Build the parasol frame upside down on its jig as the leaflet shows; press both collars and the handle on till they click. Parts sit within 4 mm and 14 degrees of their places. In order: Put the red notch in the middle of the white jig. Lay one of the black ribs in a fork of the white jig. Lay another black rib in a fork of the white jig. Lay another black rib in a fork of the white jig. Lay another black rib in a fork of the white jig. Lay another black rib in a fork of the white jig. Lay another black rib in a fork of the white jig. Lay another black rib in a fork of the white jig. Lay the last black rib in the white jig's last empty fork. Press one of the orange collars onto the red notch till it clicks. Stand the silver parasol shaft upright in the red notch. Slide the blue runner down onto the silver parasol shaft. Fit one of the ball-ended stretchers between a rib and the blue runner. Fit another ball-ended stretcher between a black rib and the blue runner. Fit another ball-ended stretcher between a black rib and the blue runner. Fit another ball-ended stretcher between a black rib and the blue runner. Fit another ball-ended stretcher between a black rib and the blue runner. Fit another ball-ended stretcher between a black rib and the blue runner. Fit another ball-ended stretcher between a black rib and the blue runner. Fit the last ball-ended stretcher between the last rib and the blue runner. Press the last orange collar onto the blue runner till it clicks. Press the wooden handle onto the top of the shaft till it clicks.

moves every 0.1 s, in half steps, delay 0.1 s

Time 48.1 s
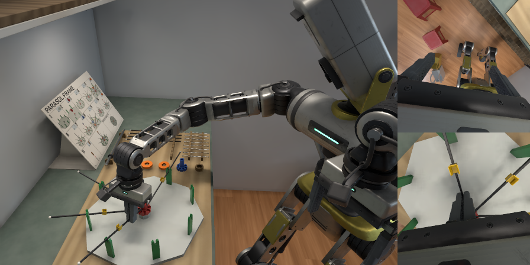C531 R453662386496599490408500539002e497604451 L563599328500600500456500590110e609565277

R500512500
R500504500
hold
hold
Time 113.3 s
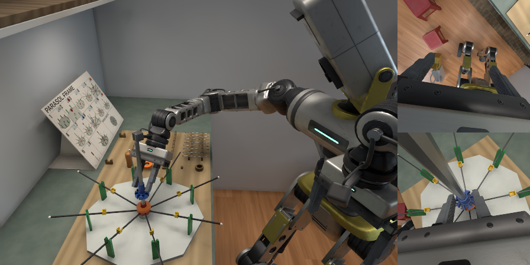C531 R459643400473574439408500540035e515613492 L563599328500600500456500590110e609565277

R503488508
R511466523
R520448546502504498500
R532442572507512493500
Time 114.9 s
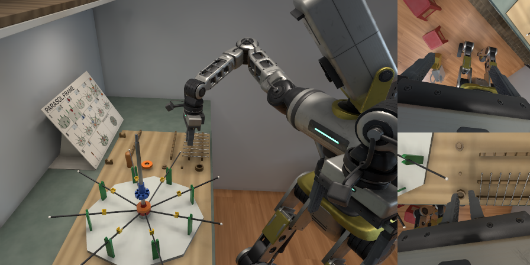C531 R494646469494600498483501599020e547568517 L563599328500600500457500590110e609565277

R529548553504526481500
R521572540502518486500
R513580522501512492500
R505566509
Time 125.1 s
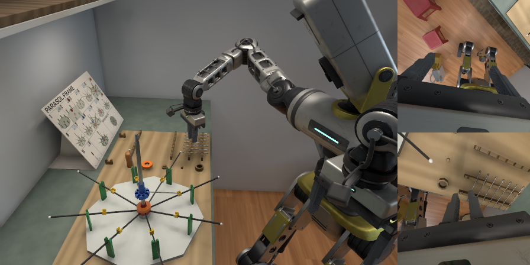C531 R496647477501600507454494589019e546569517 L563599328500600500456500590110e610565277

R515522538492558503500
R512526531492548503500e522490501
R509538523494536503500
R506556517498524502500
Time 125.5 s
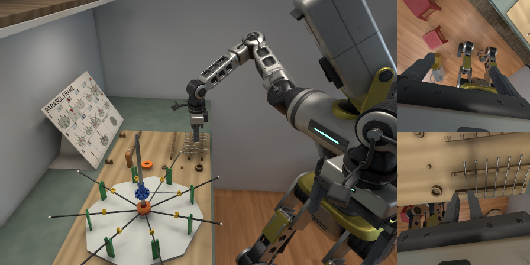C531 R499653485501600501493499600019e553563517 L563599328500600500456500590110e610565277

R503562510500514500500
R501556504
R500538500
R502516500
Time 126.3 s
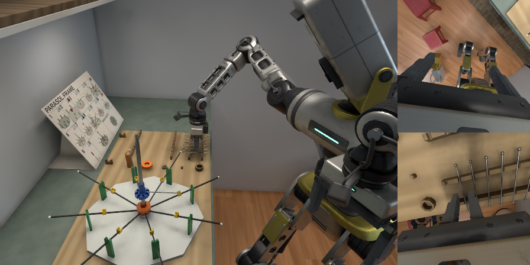C531 R500666487500600501502499600019e549567517 L563599328500600500456500590110e609565277

R500520498
R500530498
R500530500
R502520500
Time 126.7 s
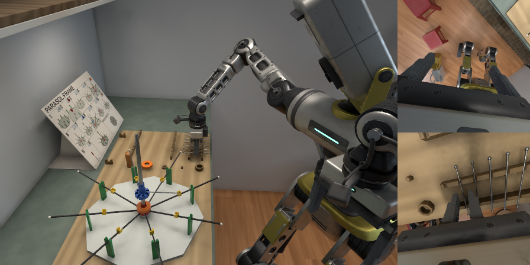C531 R500670487500600501502499600019e547569517 L563599328500600500456500590110e609565277

R500508500
R500502500500500500481
hold
hold
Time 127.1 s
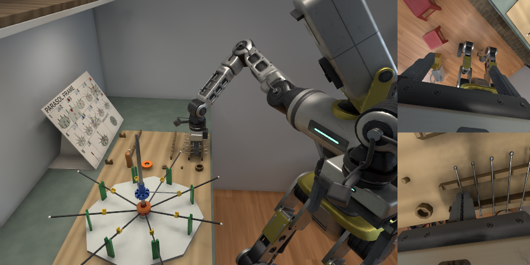C531 R500672487500600501502499600002e546570517 L563599328500600500456500590110e609565277

hold
R500486500
R500458500
R500426500
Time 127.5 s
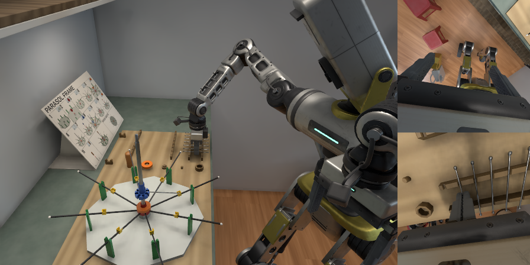C531 R500670487500600501502499600002e546570517 L562599328500600500456500590110e609565277

R500402500500498500500
R496398484502486500500
R491408459504464497500
R486434439508446497500
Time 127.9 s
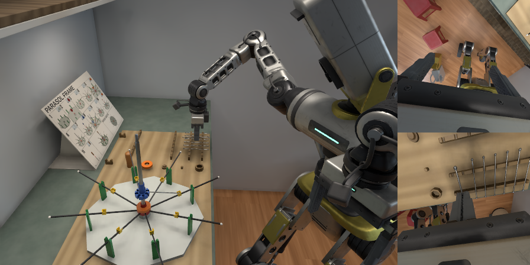C531 R500650484500600502494498600002e554562517 L563599328500600500456500590110e609565277

R482466426512434496500
R479490420511428494500
R479500418511428494500
R479502420512430496500
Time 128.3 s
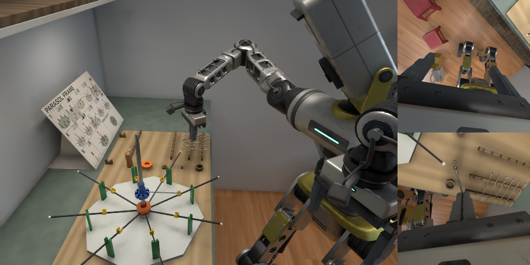C531 R496643469500600510448492585002e544570516 L563599328500600500456500590110e609565277

R479502420512430498500
R479502418510428497500e420624444
R479500418510428499500e424596427
R477498418512428500500e430562427
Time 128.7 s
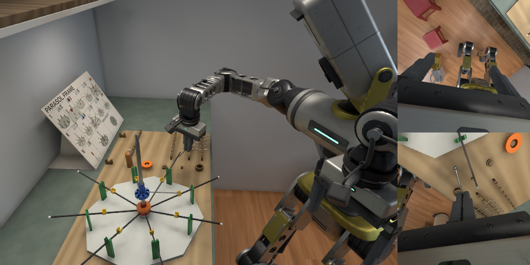C531 R491643451496599516412488545002e527596509 L562599328500600500456500590110e609565277

R477500416510430503500e436528428
R477500416509430505500e445504439
R477500416507428507500e452488444
R477500414505428509500e457478449
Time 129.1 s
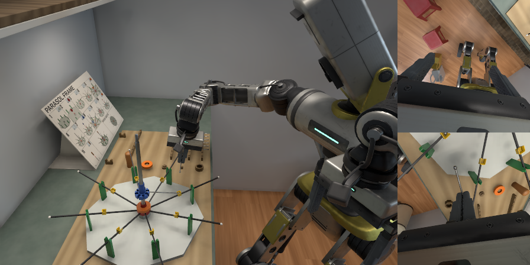C531 R486643433483597519401484493002e513604493 L563599328500600500456500590110e609565277

R475500415503428510500e465488450
R477498414503428510500e471498449
R478500412506430511500
R479500414506430511500
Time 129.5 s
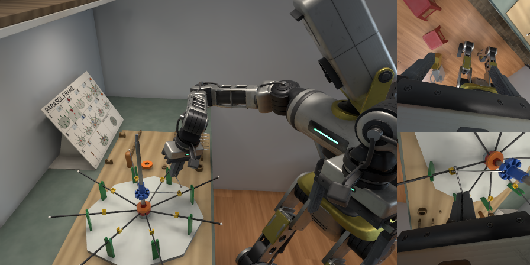C531 R481643415469594510420479443002e504602482 L563599328500600500456500590110e609565277

R479500416503432510500
R478504426503440508500
R480510440503450508500
R483520460501464506500
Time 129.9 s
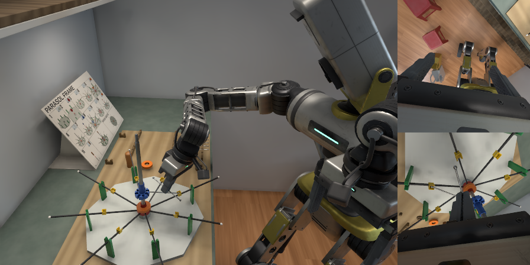C531 R477644398461592496456478413002e500603472 L563599328500600500456500590110e609565277

R483532482501480504500
R488530498
R494516501
hold
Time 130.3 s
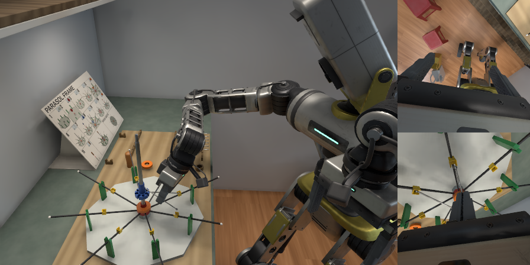C531 R474649394460591492469478408002e500605470 L562599328500600500456500590110e609565277

hold
hold
R500508502
R498518502
R498522502
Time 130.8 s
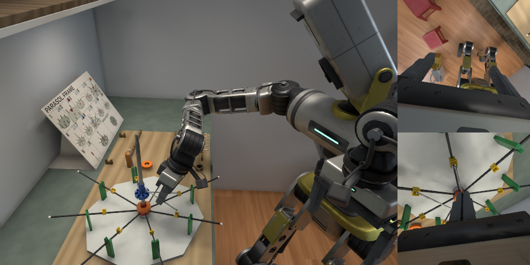C531 R474650394460591492469478408002e500605470 L563599328500600500456500590110e609565277

R500520500
R502512500
hold
R500500500
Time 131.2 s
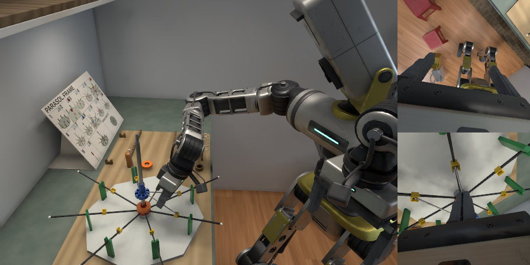C531 R473654394460591492468478408002e501607471 L563599328500600500456500590110e609565277

hold
R500500500500500500517
hold
R500500500
hold
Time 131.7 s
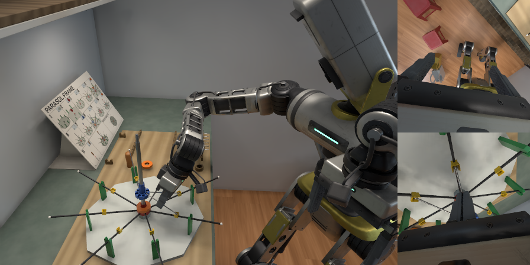C531 R473654394460591492468478408002e501607471 L563599328500600500456500590110e609565277

hold
hold
R502496500
R510474501
R519452506500504500500
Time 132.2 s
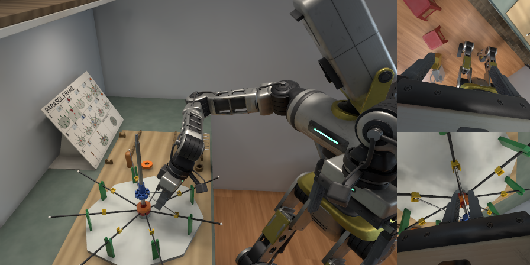C531 R474654394460591492468478408019e501607471 L563599328500600500456500590110e609565277

R527444533497522496500
R530450561497542490500
R527472579494558489500
R520492588494568487500
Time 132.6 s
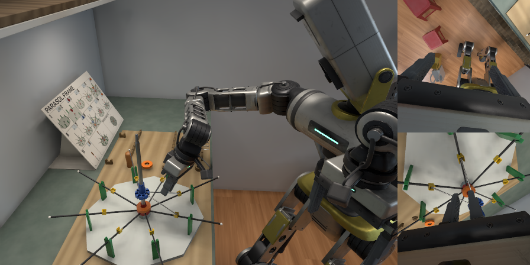C531 R479643401461592496454477414019e501603474 L563599328500600500456500590110e609565277

R518502592496570486500
R516504593494570487500
R518504592492570487500
R516504591492570489500
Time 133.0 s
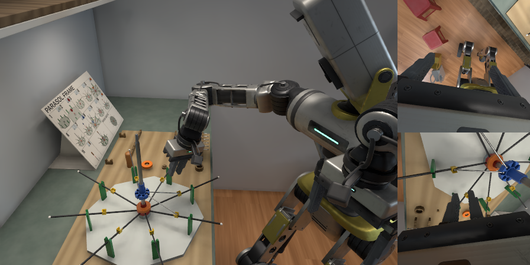C531 R483642420471595509416480449019e507602486 L563599328500600500456500590110e609565277

R516504589491570491500
R518504586489570493500
R517504586487570494500
R516504587487570496500
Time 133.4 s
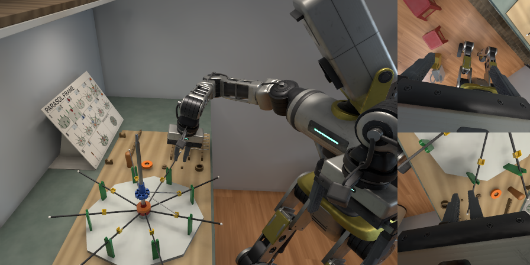C531 R487643439484598513401484499019e517597500 L563599328500600500456500590110e609565277

R515504585488570498500
R517504584486568500500
R519506584486568500500
R519508582486568502500
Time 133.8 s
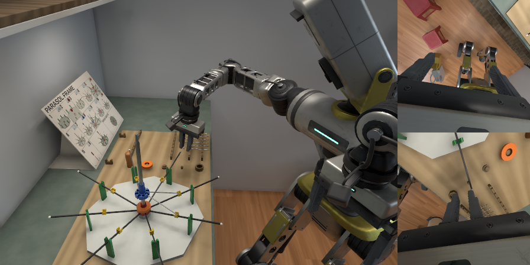C531 R490644458492599509414489550019e533587514 L563599328500600500456500590110e609565277

R521510582489570506500e586448527
R523514582489570508500e587454521
R523516580489568510500e584458513
R524518577489566508500
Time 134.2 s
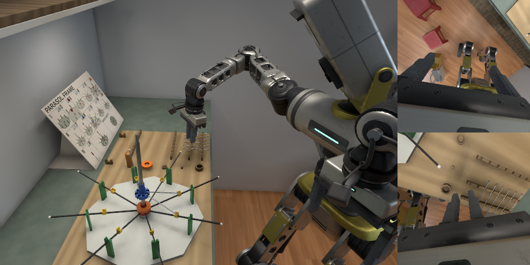C531 R495646476492600503451493587019e552575520 L563599328500600500457500590110e609565277

R521524568491558507500
R516534556493546507500
R511554541495532505500
R507568525498520502500
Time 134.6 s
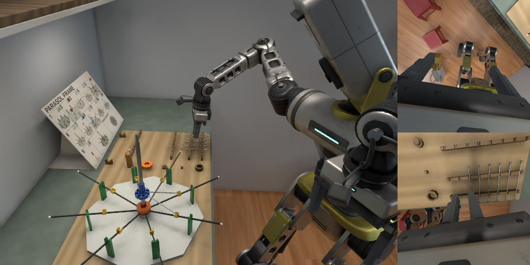C531 R499652490487599501493498600019e565568520 L563599328500600500456500590110e609565277

R503564510500508500500
R500550502
R500526500
R500508500
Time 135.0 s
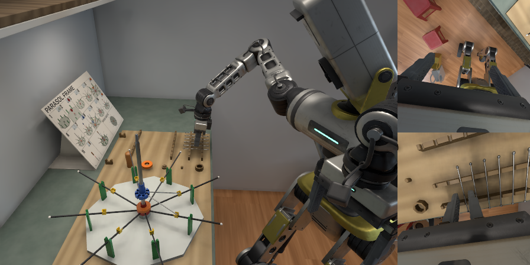C531 R500665494486599501502500600019e561570520 L562599328500600500456500590110e609565277

hold
hold
R502514500
R502528498
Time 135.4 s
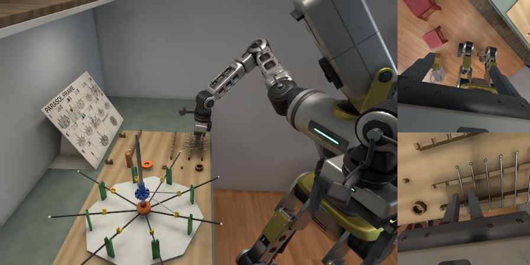C531 R500666494486599501502499600019e560570520 L563599328500600500456500590110e609565277

R502530498
R502526498
R500514500
R500504500500500500481
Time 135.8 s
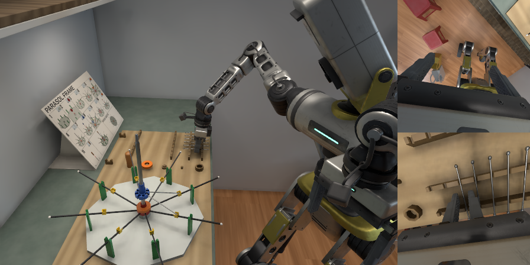C531 R500672493486599501502499600019e557572520 L563599328500600500456500590110e609565277

hold
hold
hold
R500496500
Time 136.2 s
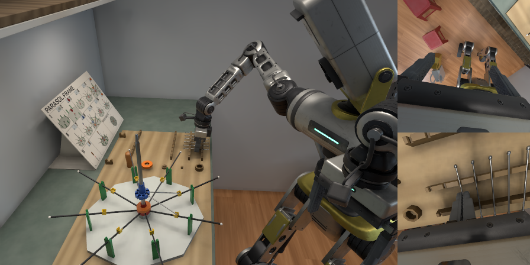C531 R500672493486599501502499600002e557572520 L563599328500600500456500590110e609565277

R500474500e521496503
R500446500
R500416500
R497400494500498500500
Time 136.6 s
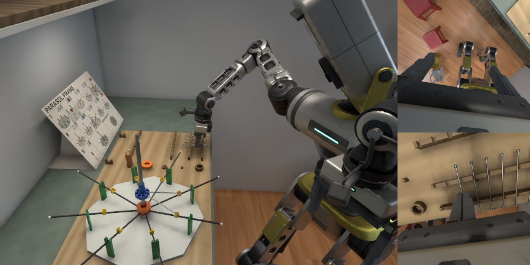C531 R500664493486599501502499600002e560571521 L563599328500600500456500590110e609565277

R496400470502486498500
R494414442505472495500
R491448414509458495500e454522502
R490480392513446494500e415542499
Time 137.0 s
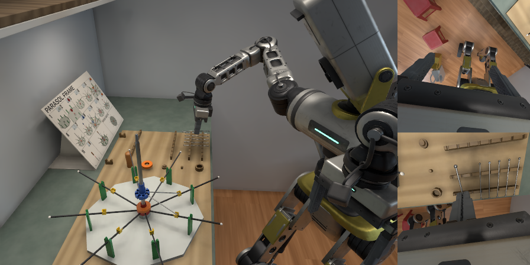C531 R499644485487599502488496599002e566567520 L563599328500600500456500590110e609565277

R489496384513442494500e390556488
R488500382513442494500e378570476
R488500382513444494500
R489502384514444496500
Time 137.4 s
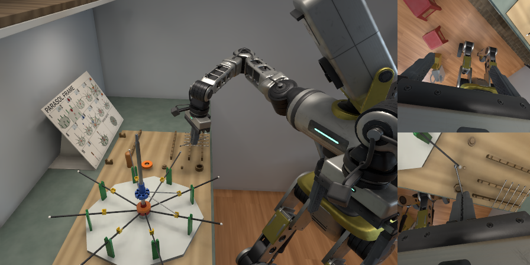C531 R497643460490599507447488584002e544578518 L563599328500600500456500590110e609565277

R487500385512444500500
R485500383512442502500e391576406
R486500383514442502500e398560388
R485500383515442504500e412532383
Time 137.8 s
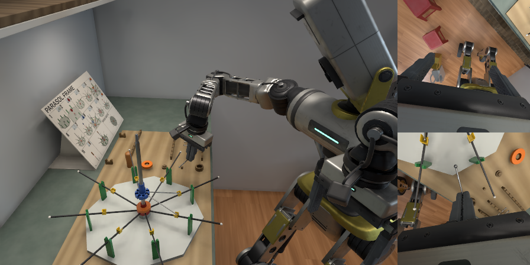C531 R494643435486598512418481554002e519597502 L563599328500600500457500590110e609565277

R480500382513442504500e425496387
R473498385513442506500e435462392
R457498391511442509500e451458402
R440498397509442509500e468476409
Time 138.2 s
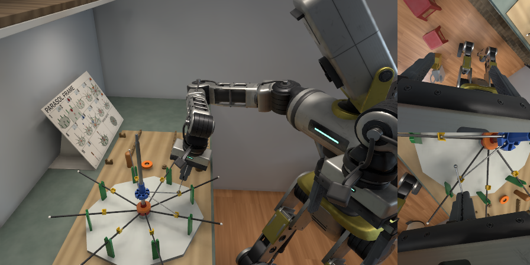C531 R489643411476596515404474512002e501598477 L563599328500600500456500590110e609565277

R425500405507442509500e480490422
R418504412508444511500e486488437
R424510425508448511500e491494447
R434514440505456509500
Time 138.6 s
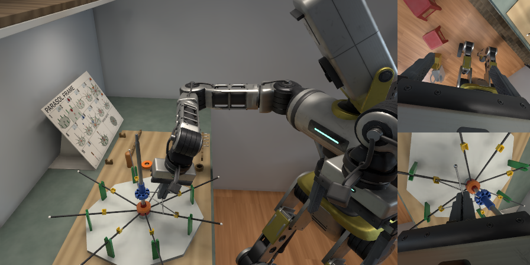C531 R473643391464593510410469470002e496593459 L563599328500600500456500590110e609565277

R456528472501474506500
R478536499498490502500
R491526507
R499510504
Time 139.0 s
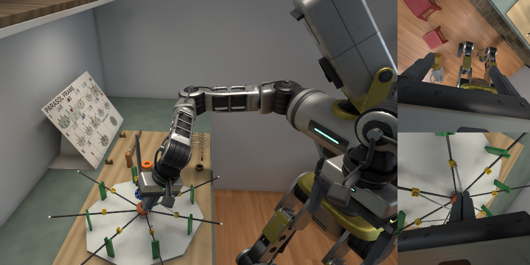C531 R465649386460591505417466455002e495595454 L563599328500600500456500590110e609565277

hold
hold
R498510502
R497520504
R498524502
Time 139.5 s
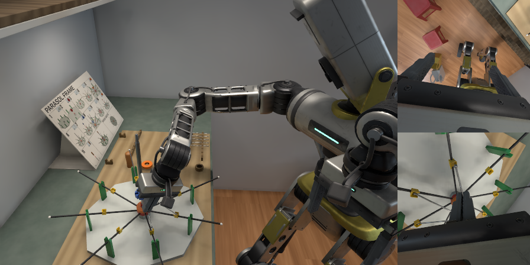C531 R465650386460591505417466455002e496596455 L563599328500600500456500590110e609565277

R500522500
R500512500
hold
hold
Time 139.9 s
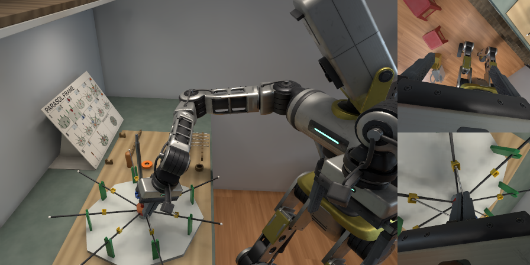C531 R465654386460591505417466455002e496598455 L563599328500600500456500590110e609565277

R500500500
R500500500500500500517
hold
hold
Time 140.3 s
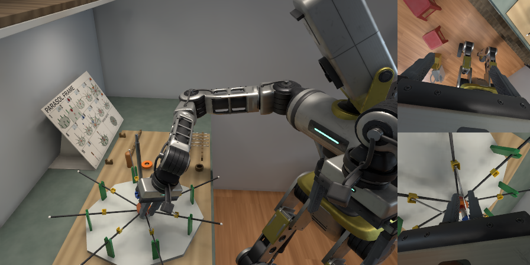C531 R465654386460591505417466455019e496598455 L563599328500600500456500590110e609565277

hold
R502496500
R510476497
R520452497500502500500
R543444517497514496500
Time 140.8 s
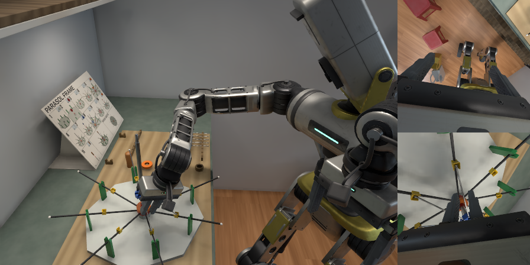C531 R466651386460592505417466455019e496597455 L562599328500600500456500590110e609565277

R562450542495530493500
R574470569493544491500e507490550
R578492585490552489500e513500567
R571504597489556489500e521504584
